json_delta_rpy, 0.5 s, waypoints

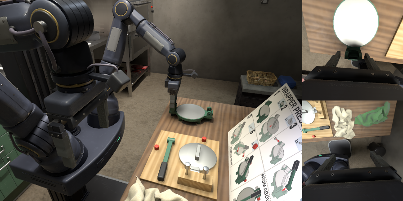R 326 -300 297, 0 0 -100, 0 -100 0, 110. L 384 278 78, 0 0 -100, 6 -100 0, 76. Base. Camera 544 -548 562, -28 82 -50, 95 31 -1

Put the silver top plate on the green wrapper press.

{"right": {"position": {"x": -0.7, "y": -0.6, "z": 0.1}, "rotation": {"roll": 0.0, "pitch": -0.1, "yaw": 0.0}}, "left": {"position": {"x": 25.2, "y": -44.3, "z": 60.0}, "rotation": {"roll": 0.0, "pitch": 0.0, "yaw": -16.4}, "grip": 0.49}, "base": {"forward": 0.1, "left": 0.3, "turn_left": 0.0}}
